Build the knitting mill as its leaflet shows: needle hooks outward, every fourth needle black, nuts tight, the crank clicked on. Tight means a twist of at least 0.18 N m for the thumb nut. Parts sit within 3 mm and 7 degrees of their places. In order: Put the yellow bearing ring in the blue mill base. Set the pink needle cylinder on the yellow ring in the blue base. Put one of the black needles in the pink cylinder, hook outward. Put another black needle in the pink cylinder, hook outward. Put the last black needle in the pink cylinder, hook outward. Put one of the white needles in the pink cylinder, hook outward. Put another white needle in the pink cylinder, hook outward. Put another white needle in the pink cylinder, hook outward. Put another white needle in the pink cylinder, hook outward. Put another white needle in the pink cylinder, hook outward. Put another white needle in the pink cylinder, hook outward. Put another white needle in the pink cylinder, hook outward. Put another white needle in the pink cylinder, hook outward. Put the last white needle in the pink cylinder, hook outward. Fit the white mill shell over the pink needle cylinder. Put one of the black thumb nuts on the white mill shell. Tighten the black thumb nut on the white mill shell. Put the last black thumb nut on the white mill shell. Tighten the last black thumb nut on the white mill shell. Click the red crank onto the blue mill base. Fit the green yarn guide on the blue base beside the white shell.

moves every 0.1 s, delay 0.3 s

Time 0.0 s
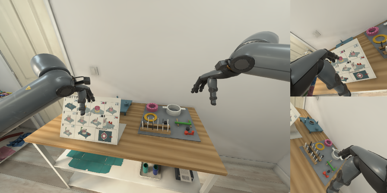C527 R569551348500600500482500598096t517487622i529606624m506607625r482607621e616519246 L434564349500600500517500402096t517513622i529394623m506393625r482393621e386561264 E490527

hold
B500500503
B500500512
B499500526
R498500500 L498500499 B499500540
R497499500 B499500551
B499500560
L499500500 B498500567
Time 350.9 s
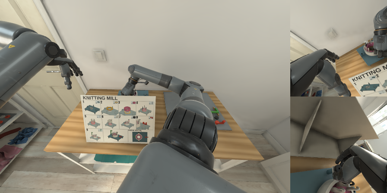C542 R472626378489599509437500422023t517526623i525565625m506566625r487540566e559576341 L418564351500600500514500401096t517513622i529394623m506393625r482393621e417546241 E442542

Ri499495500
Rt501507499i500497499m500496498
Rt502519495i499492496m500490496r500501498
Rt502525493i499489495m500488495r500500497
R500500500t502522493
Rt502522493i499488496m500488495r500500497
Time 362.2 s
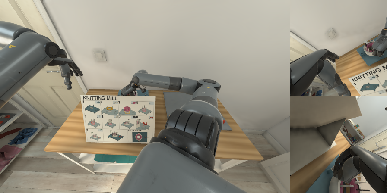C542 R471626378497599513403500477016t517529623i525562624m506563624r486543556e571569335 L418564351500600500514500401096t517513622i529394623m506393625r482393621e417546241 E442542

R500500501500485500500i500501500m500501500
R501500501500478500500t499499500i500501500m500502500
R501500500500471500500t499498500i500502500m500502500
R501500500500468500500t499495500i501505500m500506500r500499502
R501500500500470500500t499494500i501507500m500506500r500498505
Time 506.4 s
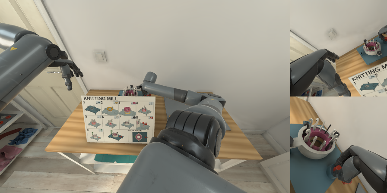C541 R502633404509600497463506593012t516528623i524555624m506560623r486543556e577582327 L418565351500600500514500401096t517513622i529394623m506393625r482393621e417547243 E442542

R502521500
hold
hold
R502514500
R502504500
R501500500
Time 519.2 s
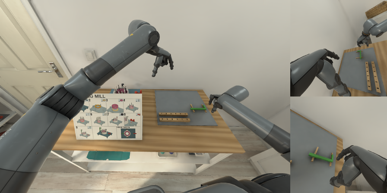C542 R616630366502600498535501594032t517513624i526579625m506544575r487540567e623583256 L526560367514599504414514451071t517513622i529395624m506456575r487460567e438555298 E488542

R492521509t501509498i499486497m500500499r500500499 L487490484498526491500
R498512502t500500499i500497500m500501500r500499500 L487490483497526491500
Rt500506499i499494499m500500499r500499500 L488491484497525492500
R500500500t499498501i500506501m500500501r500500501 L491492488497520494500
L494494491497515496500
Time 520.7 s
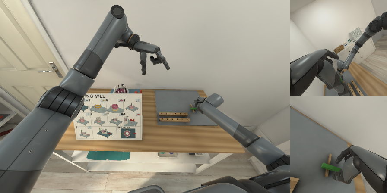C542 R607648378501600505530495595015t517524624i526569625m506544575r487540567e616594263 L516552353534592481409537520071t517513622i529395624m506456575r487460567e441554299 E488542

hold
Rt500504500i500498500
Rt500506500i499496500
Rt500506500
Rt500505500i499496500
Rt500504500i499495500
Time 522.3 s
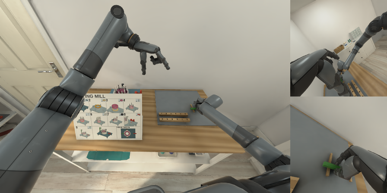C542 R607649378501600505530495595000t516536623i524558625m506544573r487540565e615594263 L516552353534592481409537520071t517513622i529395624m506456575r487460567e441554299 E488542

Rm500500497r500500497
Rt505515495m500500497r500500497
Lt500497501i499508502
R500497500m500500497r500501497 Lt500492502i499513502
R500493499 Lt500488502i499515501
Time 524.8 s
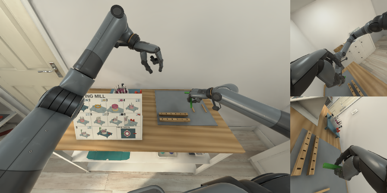C542 R581618368507592538412487546000t516537623i524558625m506545563r486543556e628564257 L516552353534592481409537520017t517477623i526431625m506456575r487459567e442554299 E488542

R471484487513478500500
R470483487514478501500e496518497
R469482487513479502500
R469482487513479504500
R469483487513479506500t506515495i499484493
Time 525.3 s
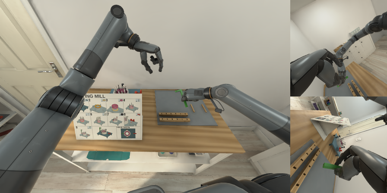C542 R564609362487580558402483502000t516537623i524558625m506545563r486543556e627573254 L516552353534592481409537520017t517477623i526431625m506456575r487459567e441554299 E488542

R469483487512479506500
R470482488512479507500
R470483489511480508500e488520514
R469483489510480510500e487518517
R469483489509480510500
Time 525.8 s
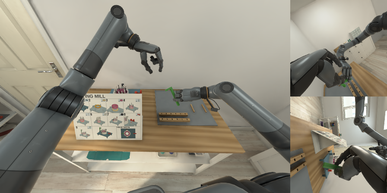C542 R547599355456562564411478460000t517536623i524557625m506545563r486543556e622586256 L516552353534592481409537520017t517477623i526431625m506456575r487459567e441554299 E488542

R469483490508480511500
R470484490507481511500 L499501500
R476487492505484510500 L499507500
R483491494503489507500 L499515500
R490495497502494504500 L500523499
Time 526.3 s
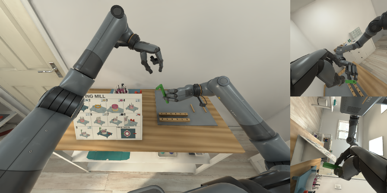C542 R527588348422538549440472425000t517536623i524557625m506545563r486543556e613596267 L516552353534592481409537520017t517477623i526431625m506456575r487459567e441554299 E488542

R497498499 L500527499
L500524499
L500517500
L500509500
hold
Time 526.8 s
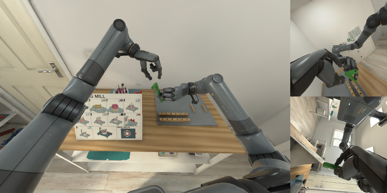C542 R524586347416533543447471420000t517536623i524557625m506545563r486543556e609599271 L515564353534592481409538520017t517477623i526431625m506456575r487459567e439562298 E488542

hold
hold
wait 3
L499500496502501497500e492504498
L499501493504502495500
L501506493504501496500
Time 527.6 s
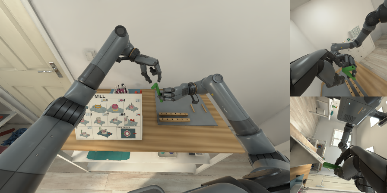C542 R524586347416533543447471420000t517536623i524557625m506545563r486543556e609599271 L516566353534592481409538520017t517477623i526431625m506456575r487459567e439563298 E488542

L503509495502500497500
L503507498
hold
hold
hold
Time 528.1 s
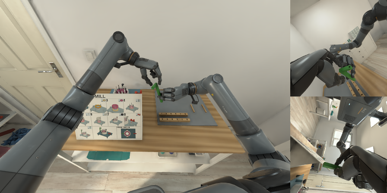C542 R524586347416533543447471420000t517536623i524557625m506545563r486543556e609599271 L516568351540591485412542523017t517477623i526431625m506456575r487459567e436569296 E488542

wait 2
Lt500495500i500506500
hold
Li500507499
Lt500496500i500507499
hold
Lt500496500i500504500
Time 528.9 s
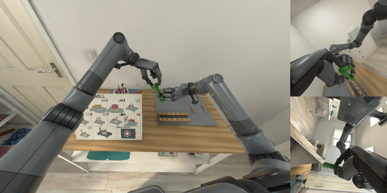C542 R524586347416533543447471420000t517536623i524557625m506545563r486543556e609599271 L516569351540591485412542523010t517473623i525436625m506456575r487459567e436569296 E488542

Lt500496500i500504500
Lt500496500i500504500
Lt500496500i500501500
Lt500497499i500503499r500500499
Lt501491497i499509496m500500497r500500497
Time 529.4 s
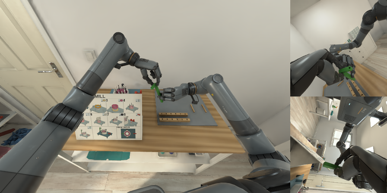C542 R524586347416533543447471420000t517536623i524557625m506545563r486543556e609599271 L516568351540591485412542523002t517468624i524443625m506456575r487459567e436569296 E488542

Lt502487495i499515493
Lt502486495i499515494m500500497r500500497
Lm500500497r500500497
Lm500500497r500500497
Lm500500497r500500497
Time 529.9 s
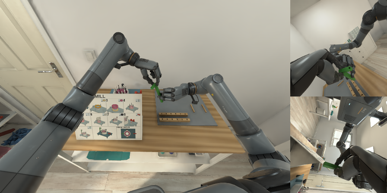C542 R524586347416533543447471420000t517536623i524557625m506545563r486543556e609599271 L516569351540591485412542523000t516466623i524444624m506456572r487459564e436569296 E488542

Lm500500497r500500497
Rt502508498i499492497
Rt501500500i500499500 Lm500500497r500499497
Rt500499500i500501500
Rt500498500i500501500 Lt503486496m500500497
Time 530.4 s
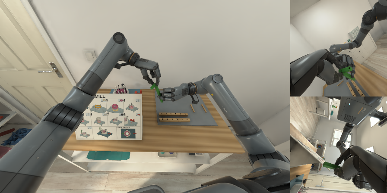C542 R524586347416533543447471420000t517536623i524557625m506545563r486543556e609599271 L516569351540591485412542523000t516466623i524444624m506456568r487459560e436569296 E488542

Rt500498500i500502500 Lm500499498r500499499
Rt500498500i500502500
Rt501492500i501508500m500499504r500498504
Rt501490500i501509500m500500506r500499505
Rm500500506r500499505
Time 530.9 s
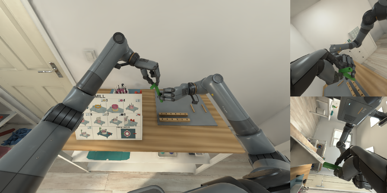C542 R524586347416533543447471420003t516533623i525560625m506545563r486543556e609599271 L516569351540591485412542523000t516466623i524444624m506456564r487458557e436569296 E488542

Rm500500506r500499506
Rm500499505
Rm500499504r500499504
hold
hold
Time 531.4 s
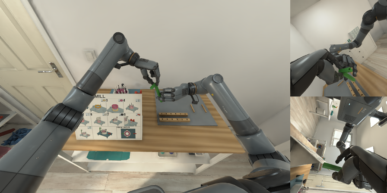C542 R524586347416533543447471420017t517523623i526569625m506544571r487541563e609599271 L516569351540591485412542523000t516466623i524444624m506455564r486458557e436569296 E488542

Rm500500501r500500501
hold
R502499499
R506497497
R511495493e507495493
R517493490 Lt505486496i499514494
R516494491
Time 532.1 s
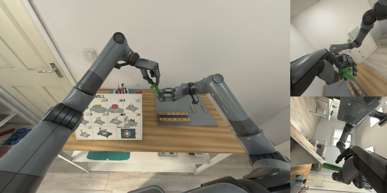C542 R525586347416533543447471420017t517523623i526570625m506543575r487540567e610598270 L516569351540591485412542523000t516466623i524444624m506455564r486458557e436569296 E488542

hold
L499500500
hold
hold
hold
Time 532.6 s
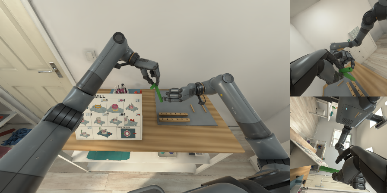C542 R530584344416533544447471420017t517523623i526570625m506543575r487540567e612597266 L516568351540591485412542523000t516466623i524444624m506455564r486458557e436569296 E488542

R510496495 L499488500
R518492490 L495478503501497501500
R521491488 L483484510501488503500
R518492489 L470496517501479504500
R510495494 L462505521500475504500
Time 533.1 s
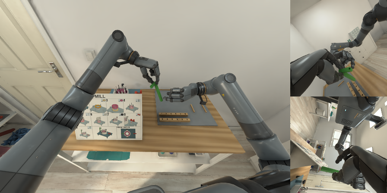C542 R534582342416533544447471420017t517523623i526570625m506543575r487540567e614597263 L515564351539591486412541521000t516466623i524444624m506455564r486458557e435566296 E488542

L460509523500474504500
L461511523500473505500
L462511523500473505500
L463510523499474505500
R500500499 L463510523499474505500
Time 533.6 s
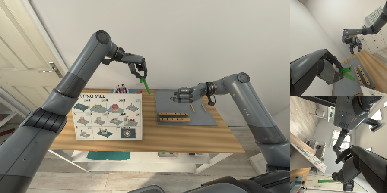C542 R540580339416533543447471420017t517523623i526570625m506543575r487540567e615596261 L497566363534594503408534480000t516466623i524444624m506455564r486458557e420570291 E488542

L462510523498473505500
L462510523498473504500e484498491
L462510523498474504500e487496493
L462510524497474504500
L463510524497474503500
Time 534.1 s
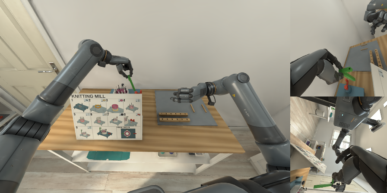C542 R540580339416533543447471420017t517523623i526570625m506543575r487540567e615596261 L476572377521597514427525436000t516466623i524444624m506455564r486458557e409571285 E488542

L463510524497473503500
L462510524496473503500
L462510525496473503500
L462511525496474502500
L462510525496474502500
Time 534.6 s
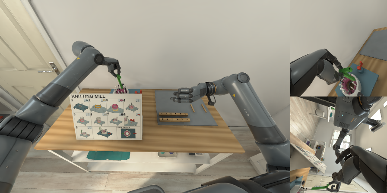C542 R540580339416533543447471420017t517523623i526570625m506543575r487540567e615596261 L452578391507599514470515406000t516466623i524444624m506455564r486458557e408569285 E488542

L462511524495473501500
L463512524495474501500
L470521520496479501500
L479531514498484500500
L489533507499491500500
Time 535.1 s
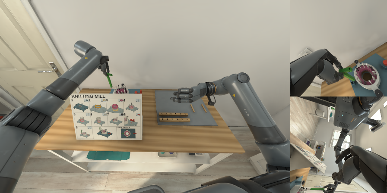C542 R540580339416533543447471420017t517523623i526570625m506543575r487540567e615596261 L432585404501600506517506402000t516466623i524444624m506455564r486458557e416564291 E488542

L496528502
L500515500
L501505499
hold
hold
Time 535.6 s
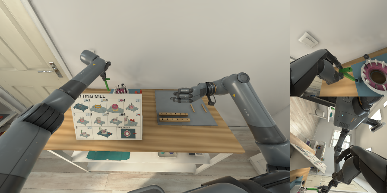C542 R540580339416533543447471420017t517523623i526570625m506543575r487540567e615596261 L427598407500600505528504404000t516466623i524444624m506455564r486458557e421566292 E488542

hold
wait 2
L500505502499498500500
L500511504498496500500
L501514506498496500500
L500512505498496500500
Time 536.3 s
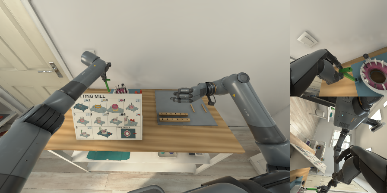C542 R540580339416533543447471420017t517523623i526570625m506543575r487540567e615596261 L427598407500600504529504404000t516466623i524444624m506455564r486458557e422566293 E488542

L500506503
L500502500500499500500
hold
hold
hold
